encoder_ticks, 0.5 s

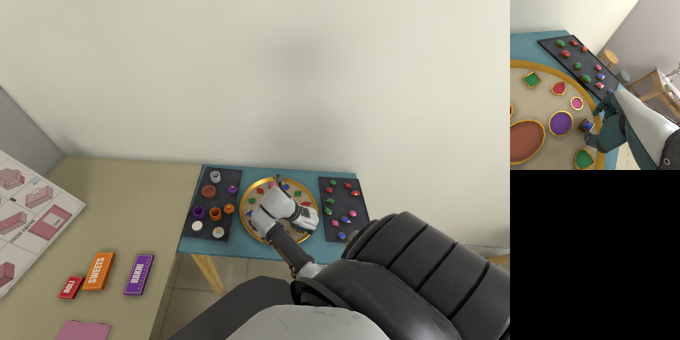R joints -10 10 99 -22 -108 119, 245 -389 816, 0 0 -100, -53 -85 0, 22, tips 15 21 124, 15 73 125, 6 44 68, -10 41 60, -22 40 54. Torso joints 449. Base. Head -36 50. Camera 52 -49 1547, 52 -37 -77, -58 -81 0
1934,2167,3174,1801,816,3398,22,15,21,124,15,73,125,6,44,68,-10,41,60,-22,40,54,449,0,0,2048,1642,2617

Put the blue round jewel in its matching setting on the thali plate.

1726,2323,3300,1916,924,3510,23,15,21,124,15,73,125,6,44,74,-10,41,64,-22,40,58,449,0,0,2048,1642,2617
